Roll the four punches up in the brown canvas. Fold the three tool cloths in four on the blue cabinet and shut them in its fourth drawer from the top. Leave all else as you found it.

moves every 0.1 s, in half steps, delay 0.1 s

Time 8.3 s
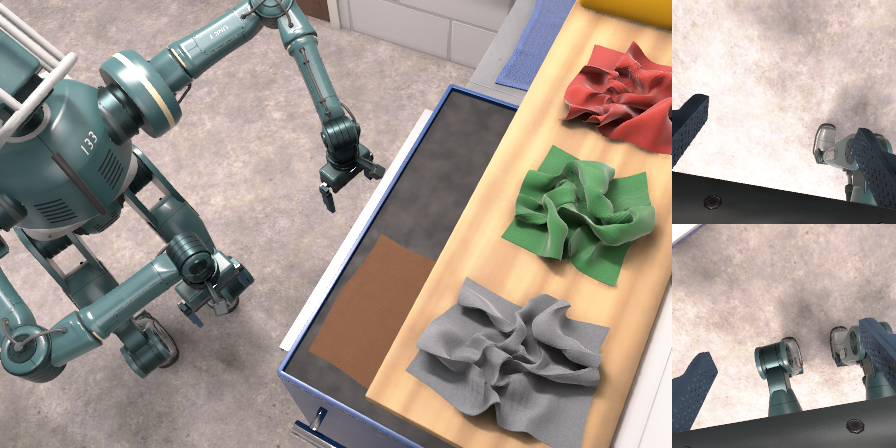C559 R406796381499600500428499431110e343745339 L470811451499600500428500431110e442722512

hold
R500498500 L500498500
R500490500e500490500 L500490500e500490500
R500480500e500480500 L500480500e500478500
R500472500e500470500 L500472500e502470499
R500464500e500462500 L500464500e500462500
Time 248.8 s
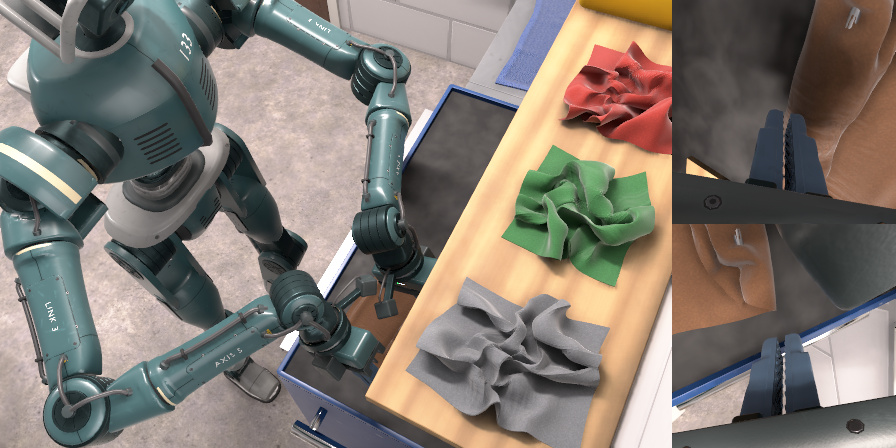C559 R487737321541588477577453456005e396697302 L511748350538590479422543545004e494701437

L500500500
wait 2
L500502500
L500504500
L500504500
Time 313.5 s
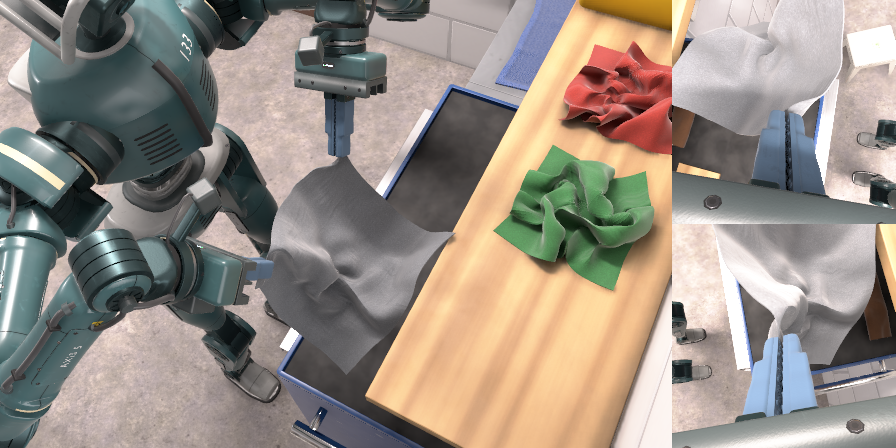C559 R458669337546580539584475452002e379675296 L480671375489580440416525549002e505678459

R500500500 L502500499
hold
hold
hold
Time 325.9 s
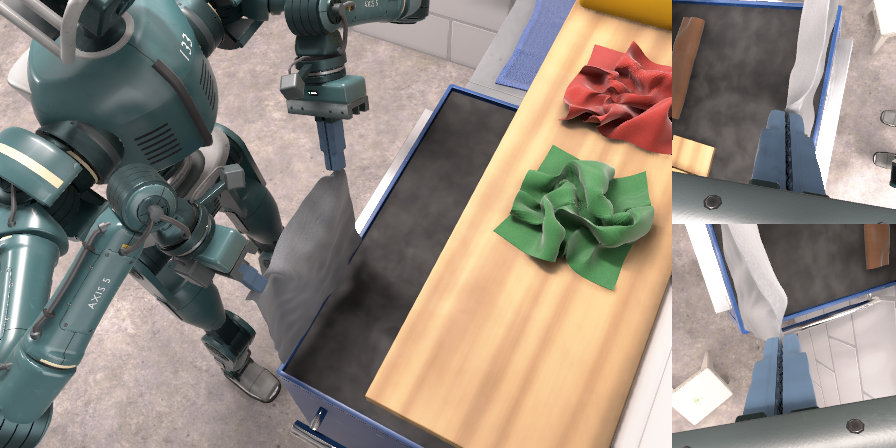C559 R452690341539592494580463453002e383674296 L476690384503583444418534547002e506687468

hold
hold
hold
hold
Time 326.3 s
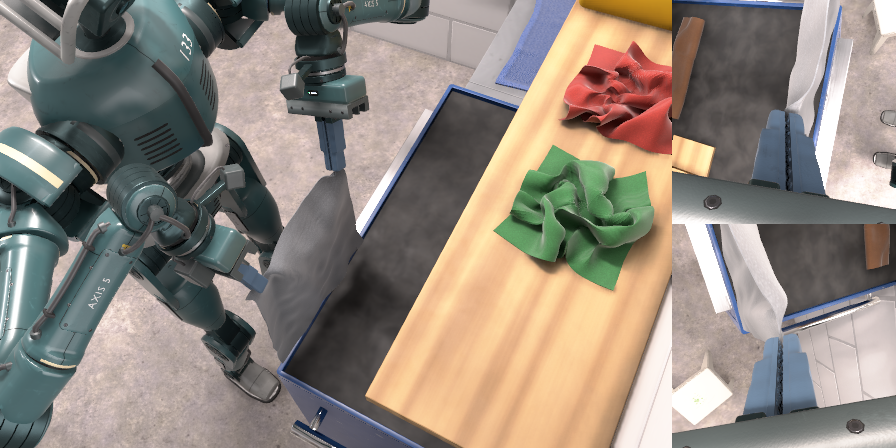C559 R452690341539592494580463453002e383674296 L476690384503583444418534547002e506687468

hold
hold
R504506500499500498500 L504506500499500498500
R511514498498498497500e496500500 L511512498
R519520496499498494500 L520520498499500498500
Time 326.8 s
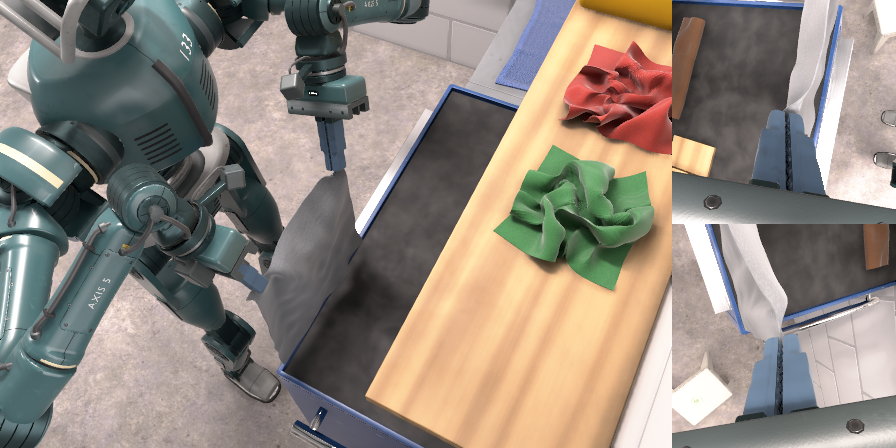C559 R452691341540592494580462454002e382675296 L477691384503583444419535546002e506688469

R522524494498498492500 L524526498498500497500
R525528492498498492500 L525528495498500497500
R526530489499498491500 L524528490500500496500
R525530488498500492500 L525528488499500494500
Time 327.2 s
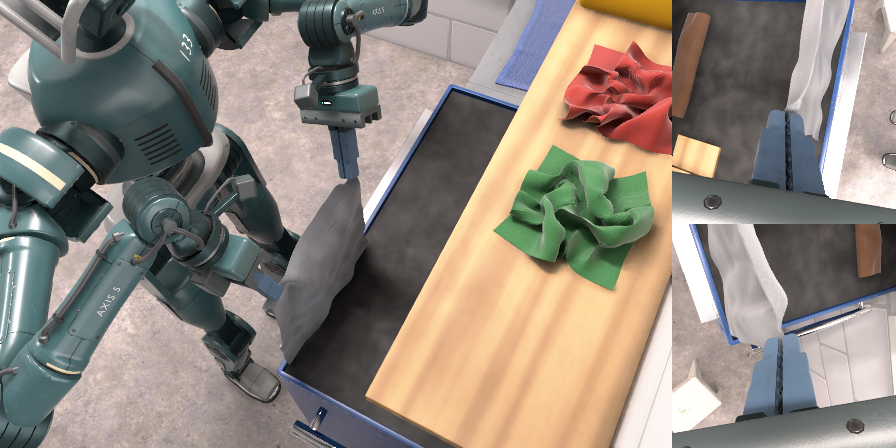C559 R458697339546589493578456456002e381678296 L483698383506582443420537546002e505692472

R526530485497500495500 L526530485497500495500
R528532484497500495500 L529530486497500495500
R529532483497500495500 L530532485497500495500
R528532481497500495500 L531532482497500495500
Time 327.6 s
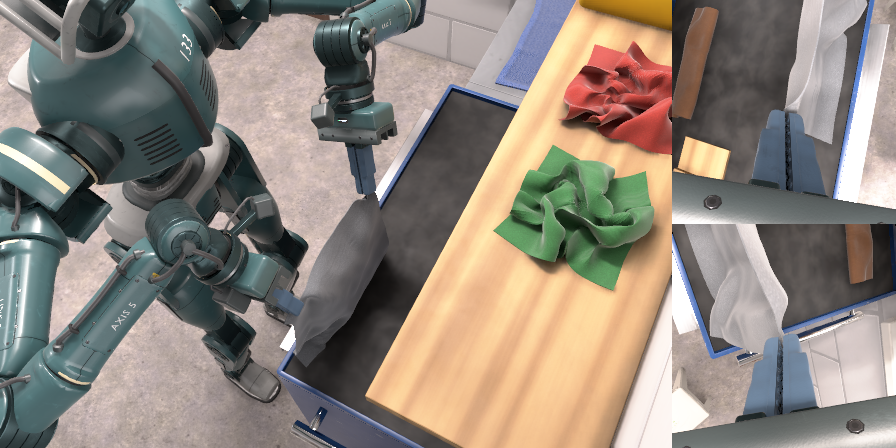C559 R464704336549587492576453456002e381682296 L488704380508581442421541546002e504696474

R529532483497500495500 L531532482497500495500
R531530482496500493500 L531530482496500493500
R533532481496500493500 L534532483496500493500
R533532481497500495500 L534532483497500495500
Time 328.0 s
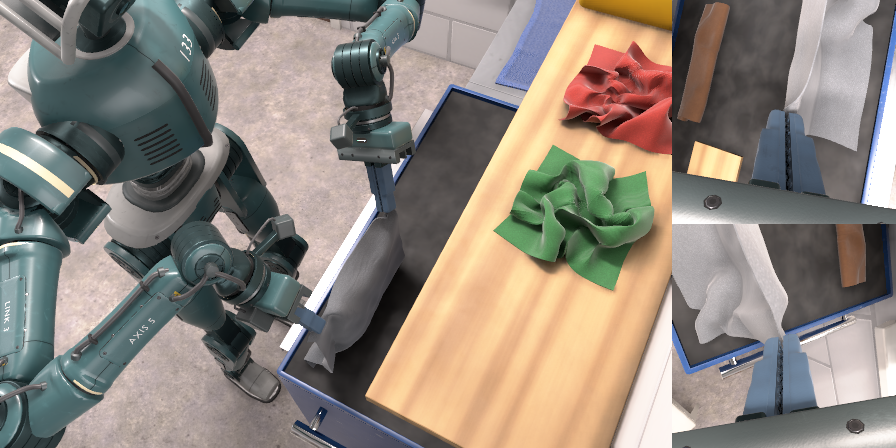C559 R471711332552584489574449457002e382686296 L495711376512579440423546545002e503700475

R531530482497500495500 L533532481497500495500
R530530480497500495500 L531530482497500495500
R530528480497500495500 L531528482497500495500
R529528483497500495500 L531526482497500495500
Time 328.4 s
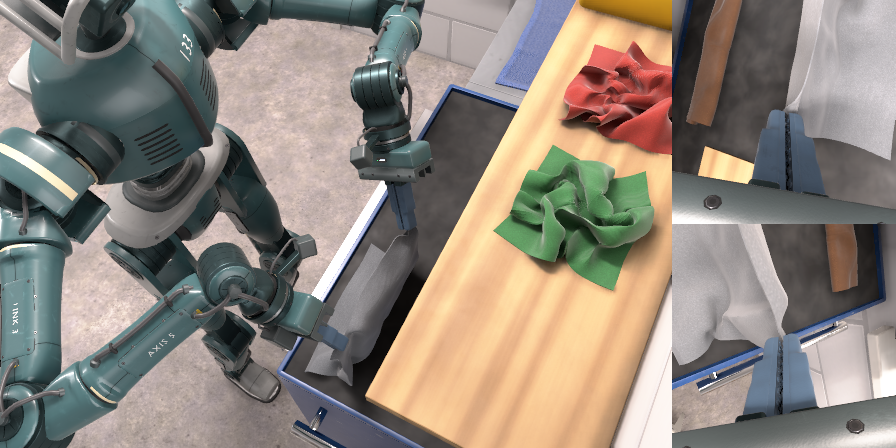C559 R479718327556582488572445458002e383690297 L503719371515577438425550544002e502704475

R529526483497500495500 L529526483497500495500
R531526482497500495500 L529528483497500495500
R531526482497500495500 L529528483497500495500
R529526483497500495500 L531524482497500495500
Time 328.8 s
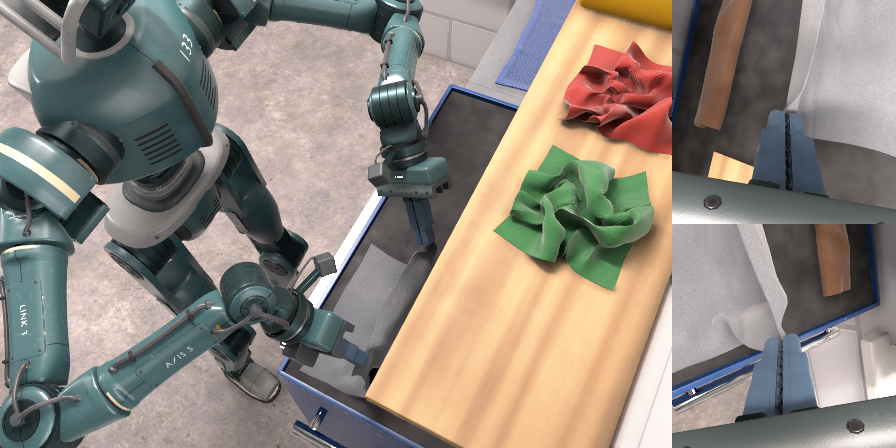C559 R486724323559580486570441460002e386693298 L510725367517575436427553543002e501706474

R528526481497500495500 L531524482497500495500
R528524481497500495500 L530524485497498495500
R529524483497500495500 L530524485497498495500
R529524483497500495500 L529524483497500495500
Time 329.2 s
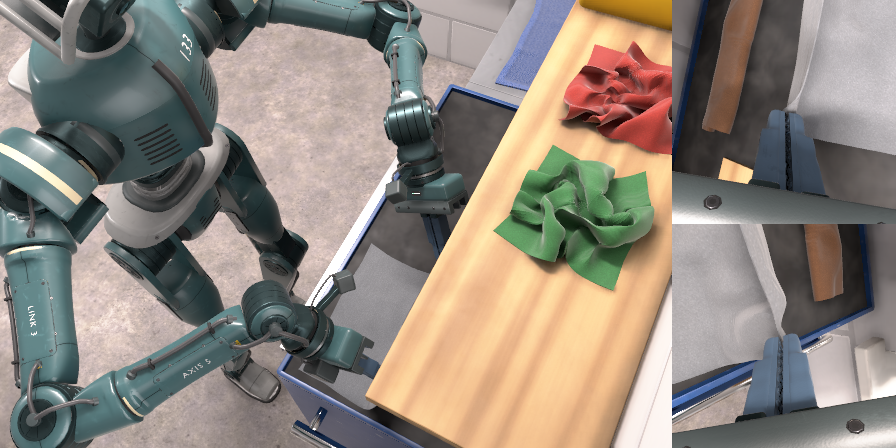C559 R492730319562577484568438461002e388696299 L517730363521573435429557541002e500709472

R528522481497500495500 L529524483497500495500
R529522483497500495500 L529522483497500495500
R529522483496500493500e515506505 L529520483497500495500
R524518486 L524518486497500495500
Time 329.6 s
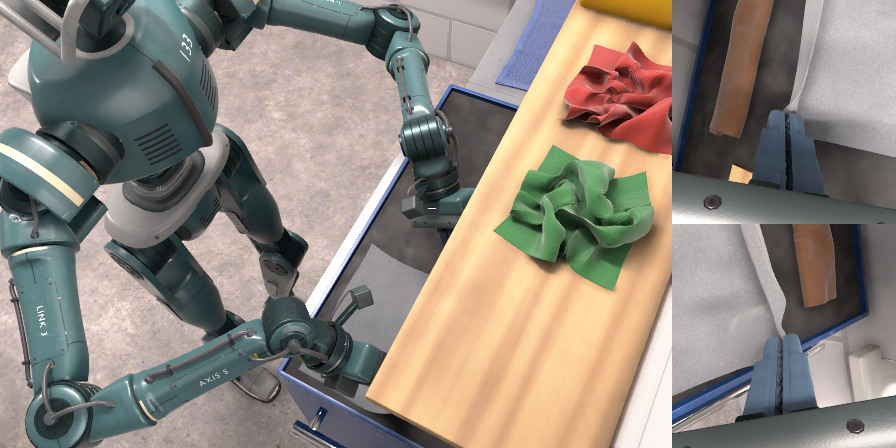C559 R498735316564575483566435462002e391698300 L522735360523571433431560540002e500710469

R516510491498500497500 L518512492
R507506496
L502500499
hold
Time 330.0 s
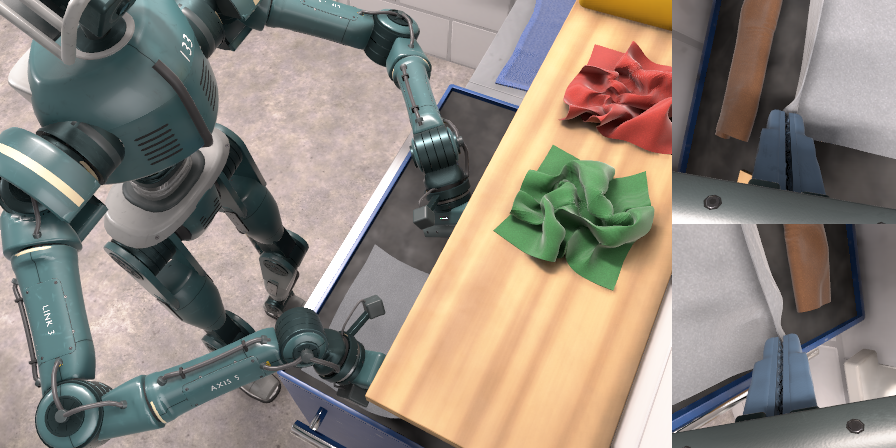C559 R501737314566573482564433463002e393699301 L526737358524570432432562539002e499711468

hold
R495492503 L493494504
R488484507501500502500 L486486508
R479478512 L480480514503498501500
R474478515502500503500 L477478516504498502500
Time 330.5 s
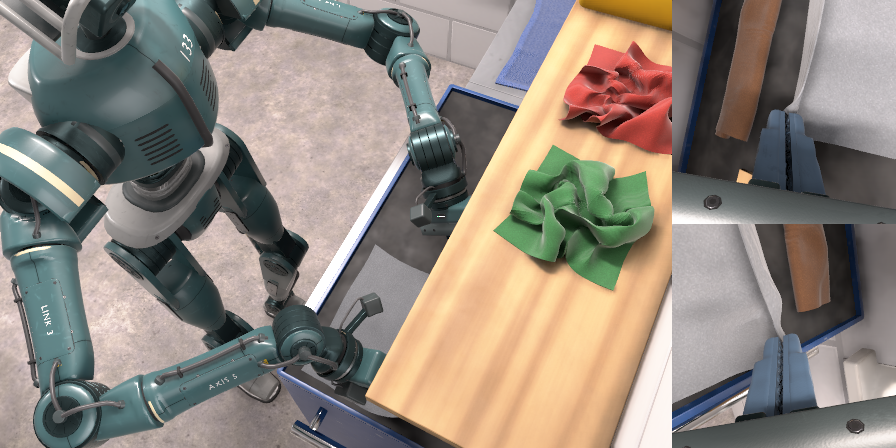C559 R499734316565574482565434463002e391698300 L523734360524570433431561539002e500710469

R472480516502500503500 L473482518504498502500e505486513
R472484516502500503500 L472486519504498502500
R471492517502500503500 L470494520505498501500
R469500518503500505500 L467500519
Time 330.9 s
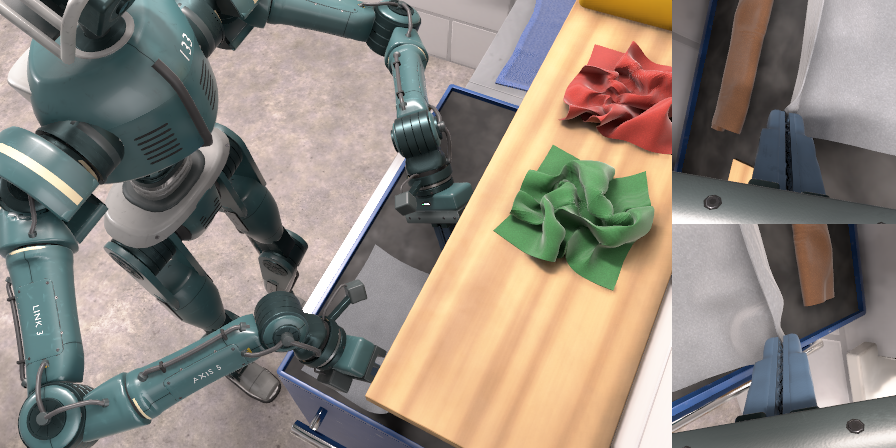C559 R493731319564575484566436462002e388696299 L517731363524572435430559540002e500708472

R467504519503500505500 L465504520504498500500
R467504519503500505500 L466506522505498501500
R466506517503500505500 L468506521505498501500
R467506519503500505500 L470508520505496501500
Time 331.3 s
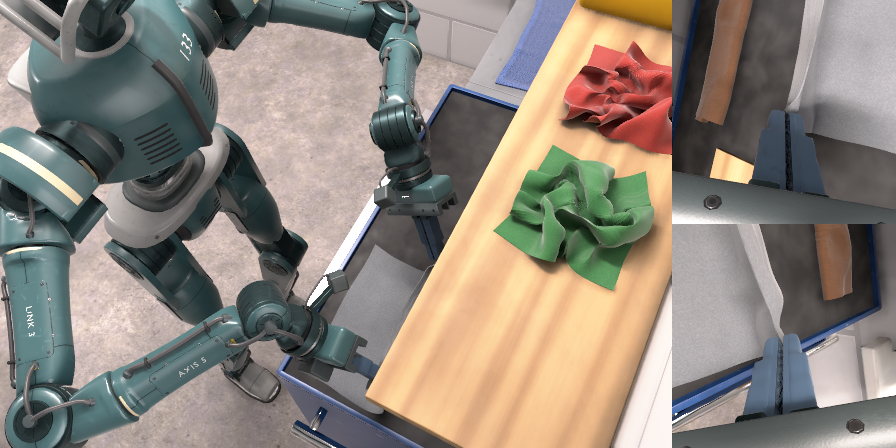C559 R486731323561578485569439460002e384695298 L510732368525575438429557541002e500709475

R471508517501500506500 L471508517
R473508513 L472510516504498500500
R476512514501500502500 L475512517
R476514514501500502500 L474516515
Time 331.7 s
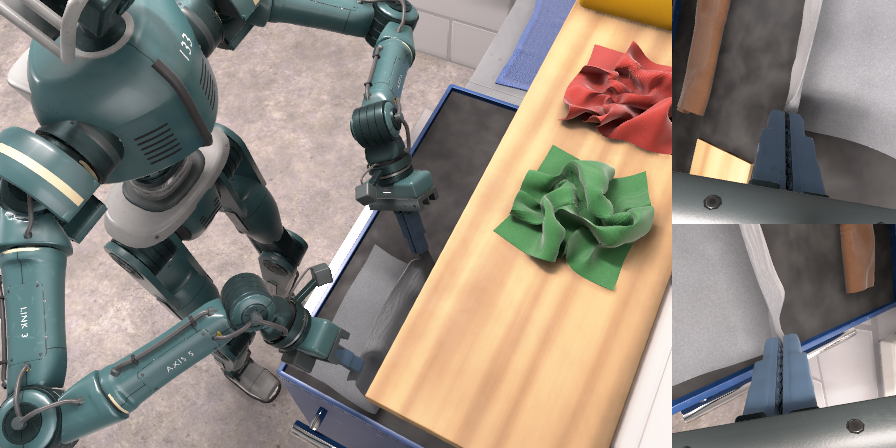C559 R479733327558580486571442460002e380696298 L503734372526577441428556541002e499710476

R476518514502500503500 L477520516502498499500
R476520514 L479520515504498500500
R478524513501500502500 L478522513
R479526512501500502500 L478526513
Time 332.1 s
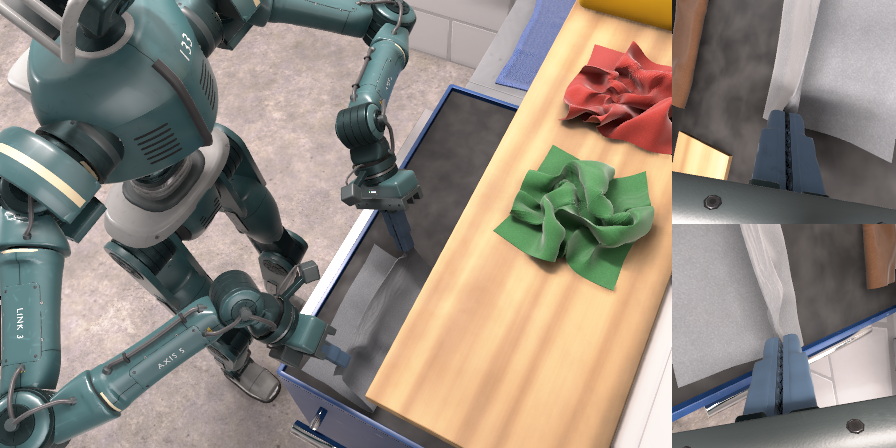C559 R474737330557581487572443459002e377697298 L498738375526578443428555542002e498713478

R481526511502500503500 L479528512502498499500
R481526511 L481530511503498498500
R485524506 L486524508
R491518505 L491518505503500501500
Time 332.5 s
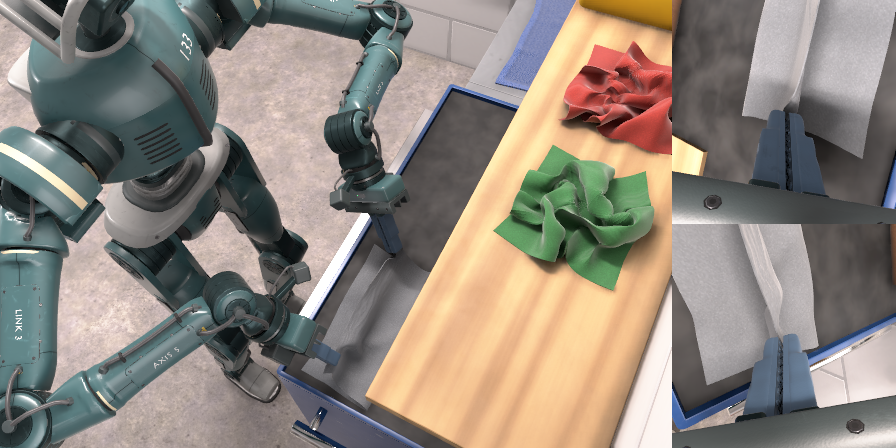C559 R469743332555582488573445458002e375699298 L494744377527578444428555542002e496716480

R495510503501500502500 L496510505
hold
hold
hold
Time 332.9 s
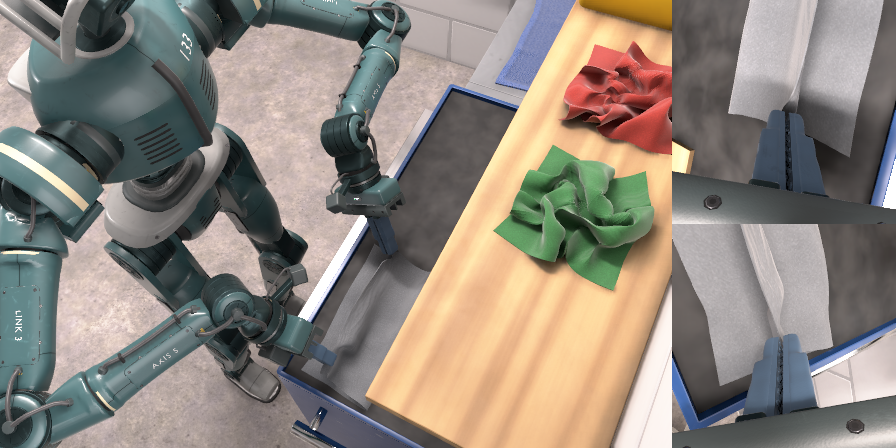C559 R469745333555583488573446458002e374699298 L493746378527579445427554542002e496717480

R497506502 L498504501
R491512505 L493510504
R488516507 L486516508
R486518508 L483518510
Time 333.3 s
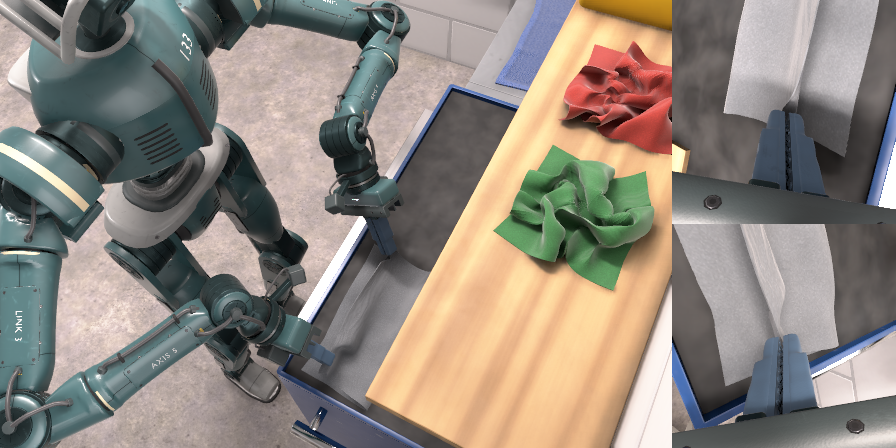C559 R467748334555583488573446458002e374700298 L491749379527579445427554542002e495718481

R484518509 L484518509499498498500
R486516508 L486516508
R486514508 L487514510
R488512507 L489512509
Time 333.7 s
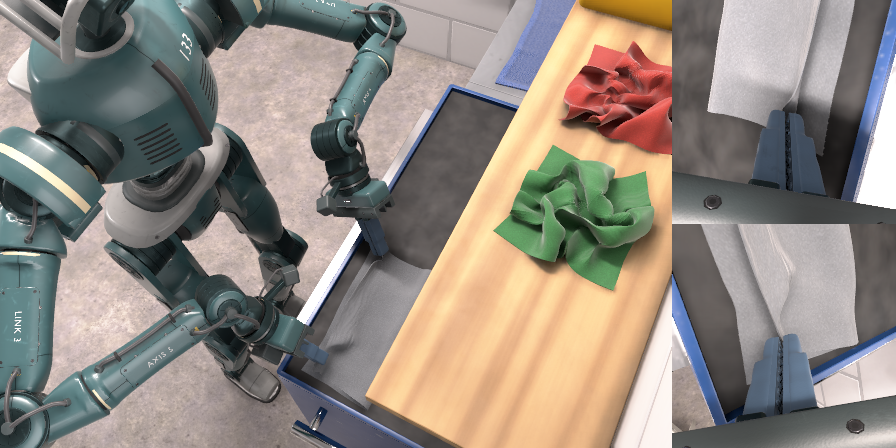C559 R464751335555583488573446458002e371701299 L488751381528578444427555541002e493720483

R490510506 L488512507
R491508505 L490510506
R493506504 L491506505
R495504503
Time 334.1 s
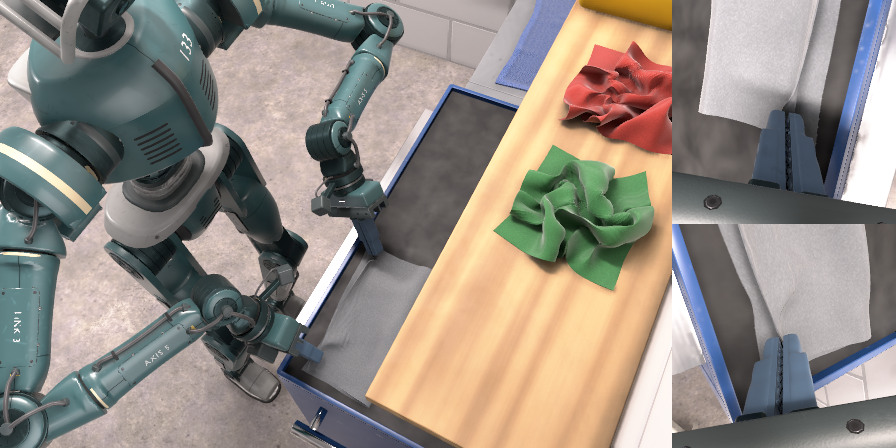C559 R462753337555583488573446458002e370702299 L486753382528578444427555541002e492721484

L497502502
hold
hold
hold
R499500498499500498510 L500500500500500500510
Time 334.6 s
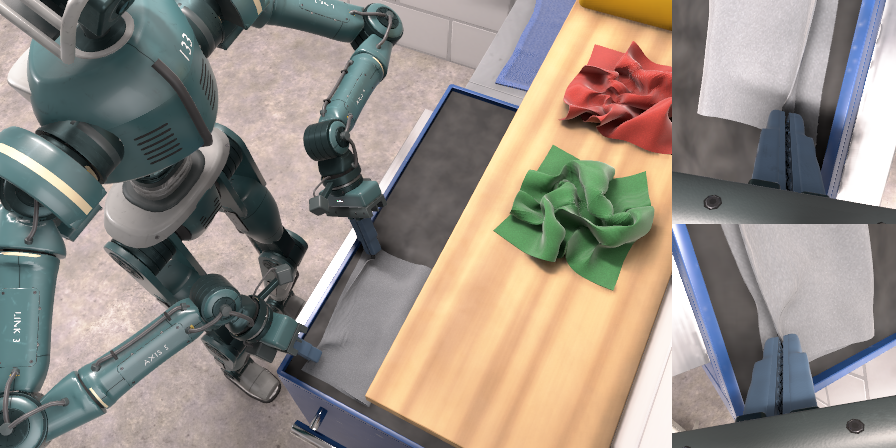C559 R462753337555583488573446458002e370702299 L485754383528578444427555541002e492721484

R499500498499500498507 L500500500502500499508
R500498500 L500498500
R501496502500500500506 L500496500501500502505
R499494503 L500494500
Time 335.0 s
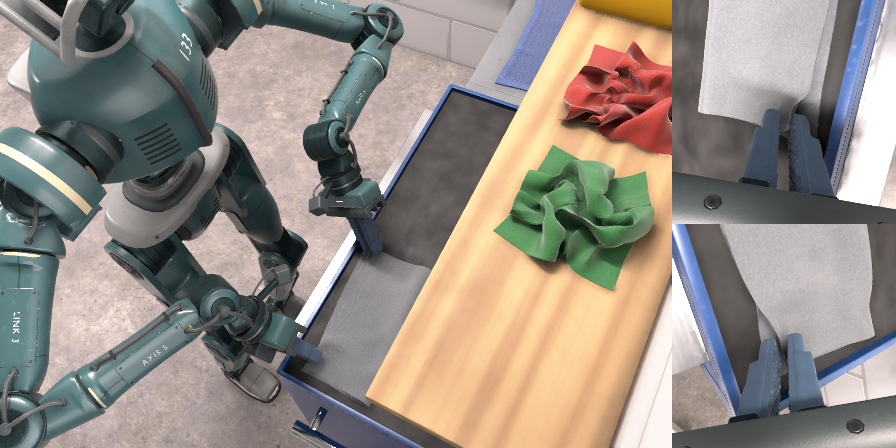C559 R462753337555582488572445458011e370702299 L485753383528579445427554542009e493721483

R498494501500500500506 L498494501500502500508
R494492501 L495490503
R490488503500500500503 L492488507500500500510
R489484504 L493484508
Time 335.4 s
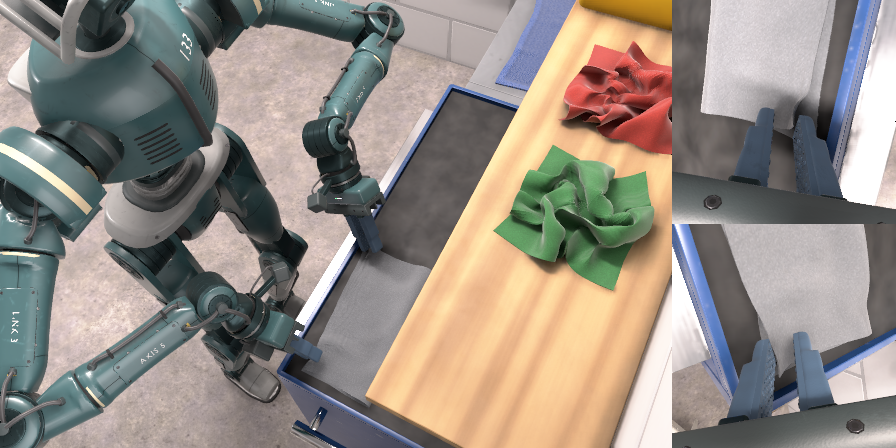C559 R460751337555582488573445458020e369701299 L484751383527579445427554542020e493720484

R489480504 L493480508
R492476502 L495478507
R494474501500500500504 L497474506500500500503
R496468500 L499466505
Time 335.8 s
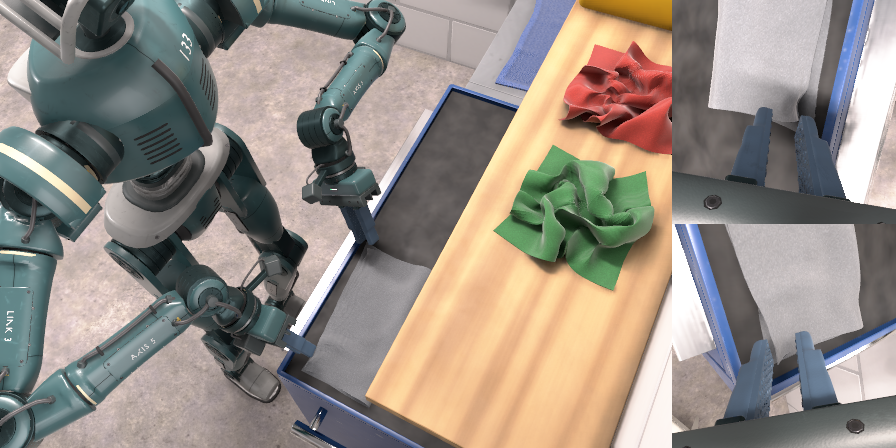C559 R458746338556582488572445458024e368699298 L483746385527579445427554542023e494719484

R497462499e501478495 L500462504
R497466499 L501466502
R499474498 L501474502
R499486498 L498486501
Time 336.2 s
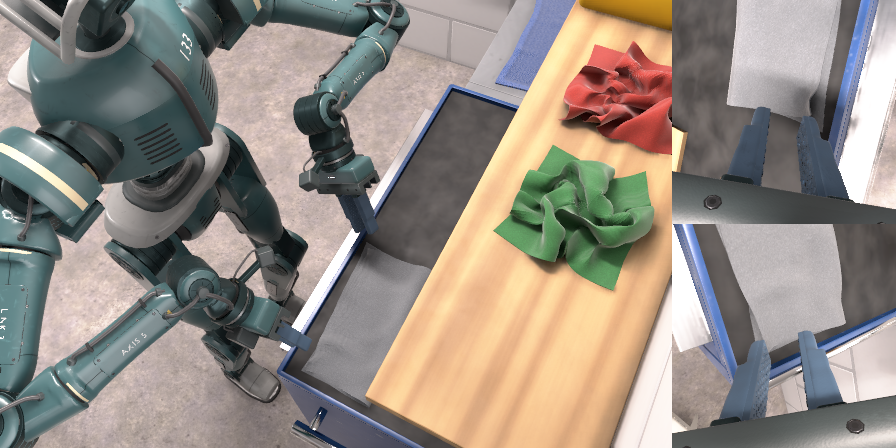C559 R458738338556582488572445459024e368695297 L483739386527579445427554542023e496716483

L500496500
hold
hold
R504498500504506502500 L506492506499500503500
R507498500506514503500 L512484509499498505503
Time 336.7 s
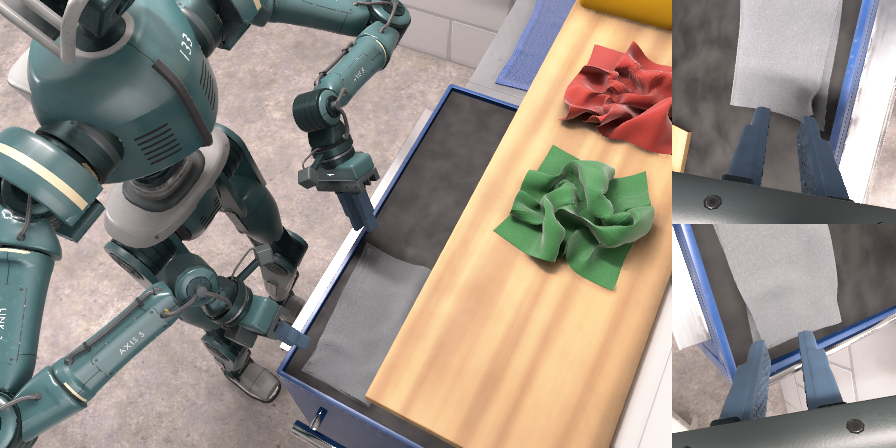C559 R457738337555583488572445458024e368695297 L483738386527579445427554542023e496715483

R512498505510520506500 L520476514500498507500
R516496507513524506500 L526466517499498510500
R518496508513528506500 L529462518499496510500
R518498511514528508503 L529460518499496510500
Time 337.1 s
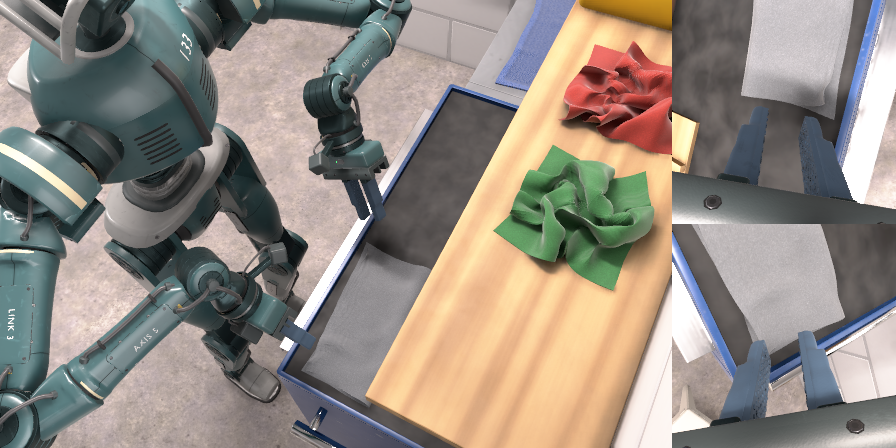C559 R460737338549586486566453442024e377697298 L488732389523580445423550540026e498711488

R519498512514528508500 L529456518500496512500
R521498513513528506500 L529454518500496512500
R520500514513526506500 L528452516499498510500
R521500516514526508500 L530450515497496511500
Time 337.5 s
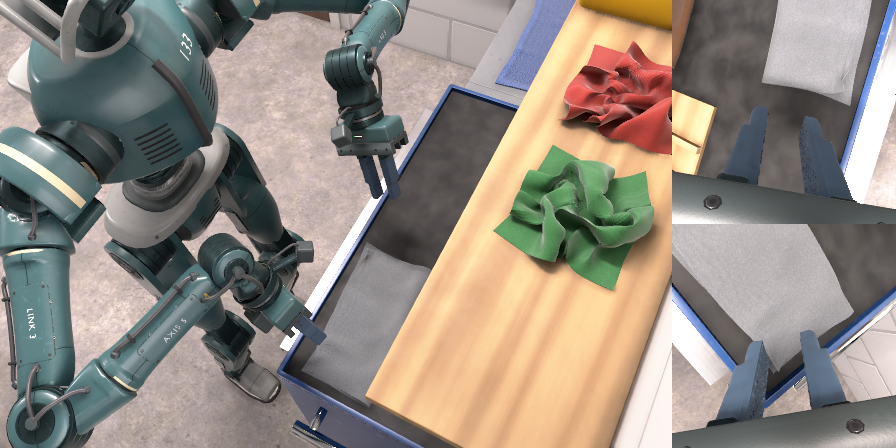C559 R465737342540591486553465423027e387700300 L495721394517582445418543538026e499705492

R522500517514528508500 L530448515498494513500
R523502519511530507500 L531444517499494514503
R526502522509528508500 L531436517497492515500
R528502525511528507503 L531428517497492515500e510462501
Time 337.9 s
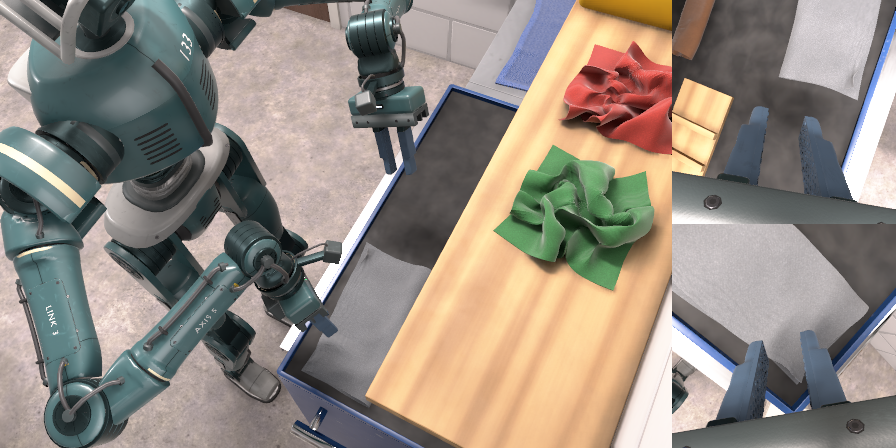C559 R470737345532594487539474411027e399702304 L501710397512582445413535534029e501699494

R529502530511530507500e553502524 L531424517498492517500
R530502531509528508500 L530424515498490517500
R531502533509528508500 L530426512497490518500
R531502533510528506500 L530430512497492518500
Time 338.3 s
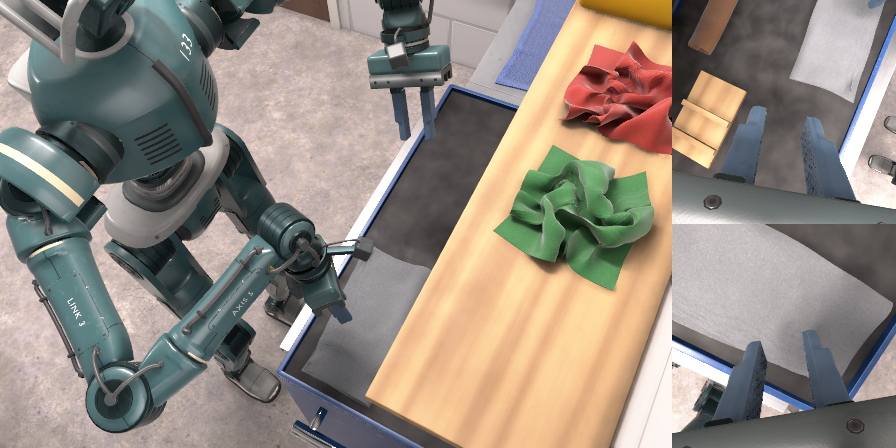C559 R476737352522597488519484403030e411703310 L508693401505583444407524527029e503690492

R529504534510528506500e544494528 L530438508497492515500
R529504534509530508500e546482527 L531448505499490514500
R530506536507530508500e546486531 L532456503498490513500
R528508537506530506500e542490533 L532462500499492510500
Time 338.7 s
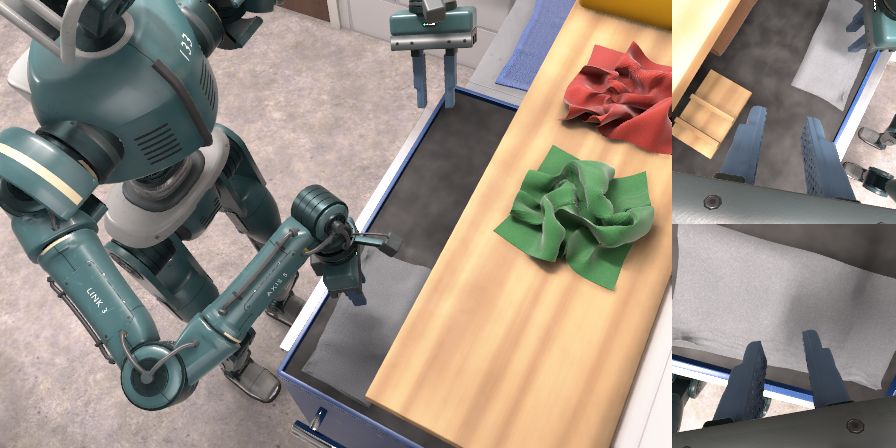C559 R483738360514599491497491400030e421701317 L515680402499582443403512520029e505684488

R529510539506530506500e541488534 L534464499501492509500
R530514540504530507500e541490539 L533466497502492508500
R528518540504530507500 L535472496502492508500
R525518534504528507500 L535478493500492507500
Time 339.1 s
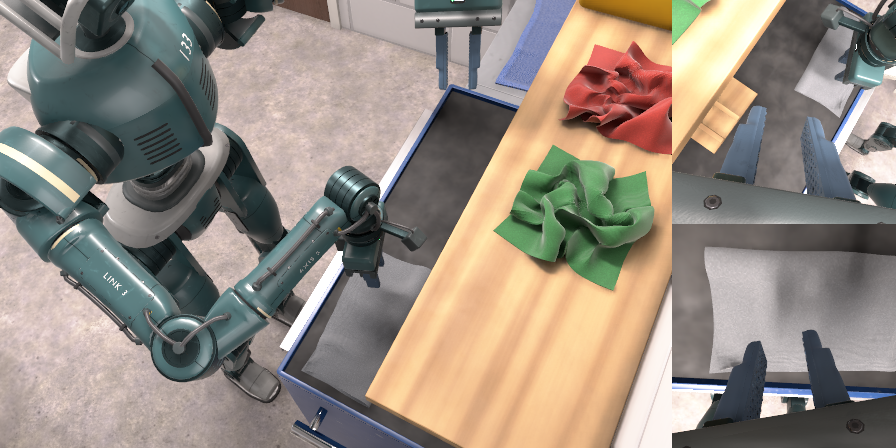C559 R489741369506599492475494403030e430699326 L523672402496582443401505514029e506679482

R521516527503528505500 L537486488500492507500
R516516523503526505500 L537492483500492507500
R510518517502516503500 L535496480
R507518512501508502500 L536502479
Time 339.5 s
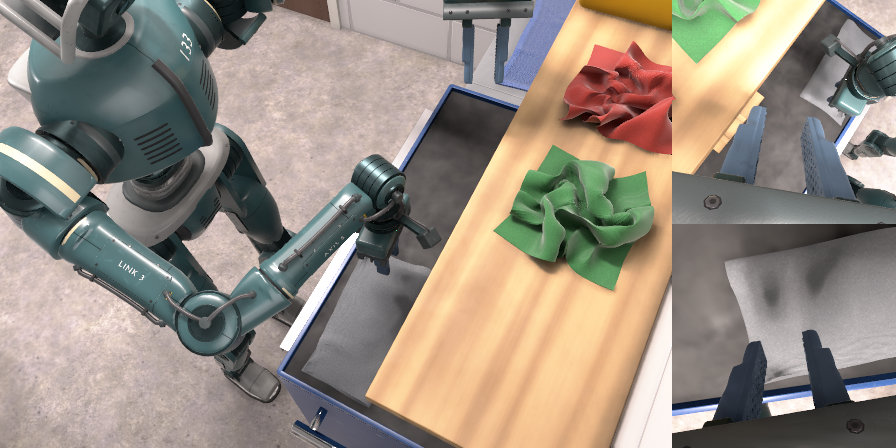C559 R493744375500600494456494410030e434701333 L531669399495582443400499508029e506675477

R508516509501506502500 L539506475
R507516508501504502500 L542510473
R504516507499504503500 L544514472
R503518505499504503500 L543516470
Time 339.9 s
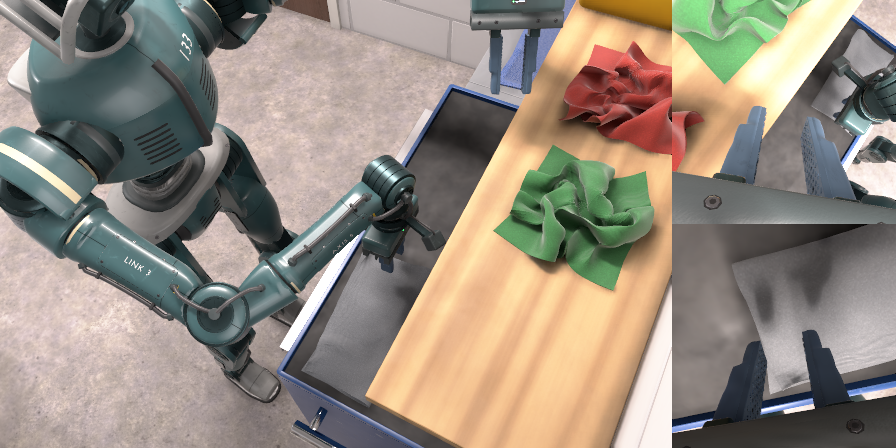C559 R495749377498600494452493413030e435703336 L541672393495582443400499509029e506673469

R502514503501504502500 L534516475
R501510502 L524516481
L513508490
L504502495
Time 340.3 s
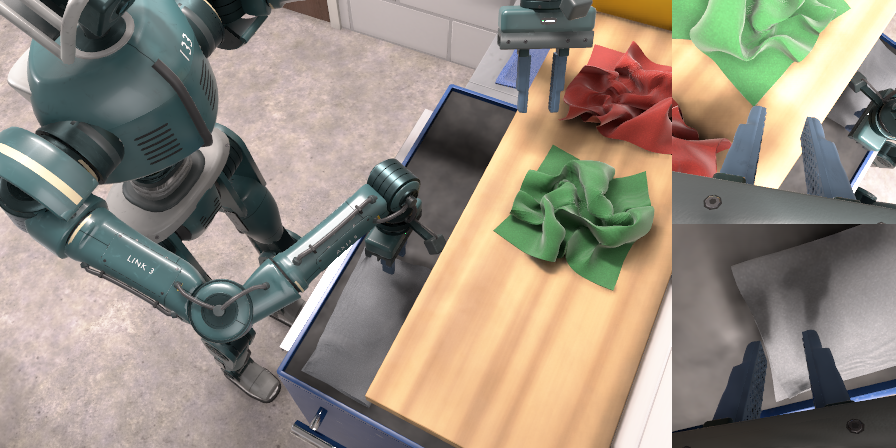C559 R495751377497600494450493414030e435704337 L547675389495582443400500508029e506671464

R500500500
hold
hold
R501504502
R500506504
